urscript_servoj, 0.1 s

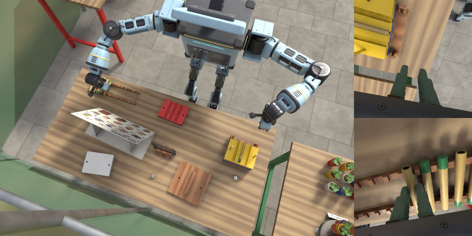R joints 102 69 -111 67 -81 76 -2, 419 -600 38, -19 0 -98, -3 -100 0, 14. L joints 126 73 -104 111 -84 90 -53, 422 399 224, 1 -1 -100, -100 0 -1, 20. Torso joints 473. Base. Camera 955 138 1540, -31 -14 -94, -32 95 -3
servoj([1.7810, 1.2050, -1.9415, 1.1688, -1.4223, 1.3293, -0.0282]) # right
rq_move(223) # right
servoj([2.1946, 1.2824, -1.8223, 1.9420, -1.4694, 1.5747, -0.9171]) # left
rq_move(209) # left
set_torso([0.473])
set_base([0.000, 0.000, 0.0000])

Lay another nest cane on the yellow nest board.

servoj([1.9013, 1.2202, -2.0032, 1.2647, -1.4395, 1.3723, -0.0187]) # right
rq_move(255) # right
servoj([2.2024, 1.2853, -1.8175, 1.9438, -1.4669, 1.5806, -0.9176]) # left
set_torso([0.471])
set_base([0.000, 0.000, -0.0003])
